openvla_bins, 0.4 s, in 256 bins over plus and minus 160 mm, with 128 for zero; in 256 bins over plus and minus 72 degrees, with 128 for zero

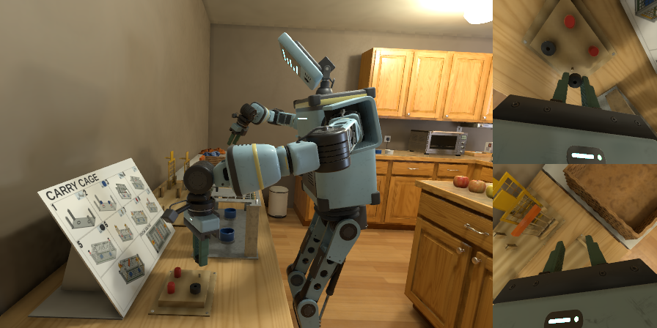R -83 -123 1537, -46 79 42, 56 -11 82, 40. L -115 235 664, -4 98 18, -55 -17 82, 23. Base. Camera 1270, 5 -98 -17

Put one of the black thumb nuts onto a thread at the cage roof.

128 128 128 128 128 128 94 128 61 150 128 120 127 1 128 128 128
